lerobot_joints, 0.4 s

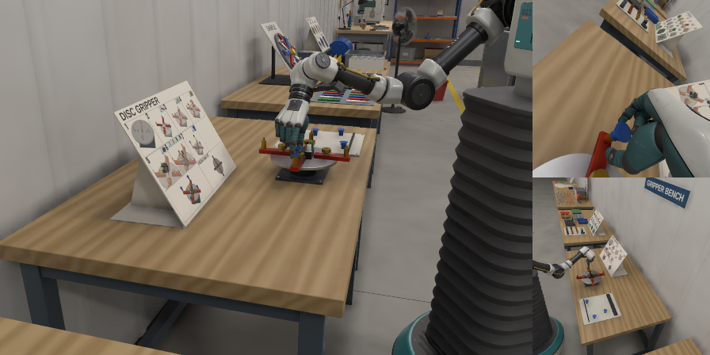R joints 41 3 70 34 -85 -49, 614 -157 932, 3 5 -100, 60 80 6, 24, tips 15 20 125, 15 73 125, 6 43 70, -10 40 61, -22 40 56. Torso joints 412. Base. Camera 1010 991 1327, -25 -90 -36, -97 26 1
{"j1.pos": 41.3, "j2.pos": 2.7, "j3.pos": 69.8, "j4.pos": 33.8, "j5.pos": -85.0, "j6.pos": -49.3, "grip.pos": 25, "thumb_x.pos": 15.2, "thumb_y.pos": 19.8, "thumb_z.pos": 124.6, "index_x.pos": 15.2, "index_y.pos": 73.4, "index_z.pos": 125.3, "middle_x.pos": 6.3, "middle_y.pos": 43.4, "middle_z.pos": 70.4, "ring_x.pos": -9.8, "ring_y.pos": 40.5, "ring_z.pos": 61.3, "little_x.pos": -21.6, "little_y.pos": 39.6, "little_z.pos": 55.9, "t1.pos": 412.0, "forward.pos": 0.0, "left.pos": 0.0, "turn_left.pos": 0.0}

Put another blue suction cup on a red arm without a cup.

{"j1.pos": 41.5, "j2.pos": 7.1, "j3.pos": 77.9, "j4.pos": 35.1, "j5.pos": -93.4, "j6.pos": -29.2, "grip.pos": 25, "thumb_x.pos": 15.3, "thumb_y.pos": 20.0, "thumb_z.pos": 124.7, "index_x.pos": 15.5, "index_y.pos": 72.9, "index_z.pos": 125.3, "middle_x.pos": 5.9, "middle_y.pos": 43.5, "middle_z.pos": 73.2, "ring_x.pos": -9.8, "ring_y.pos": 39.9, "ring_z.pos": 65.7, "little_x.pos": -21.5, "little_y.pos": 39.3, "little_z.pos": 59.0, "t1.pos": 412.0, "forward.pos": 0.0, "left.pos": 0.0, "turn_left.pos": 0.0}
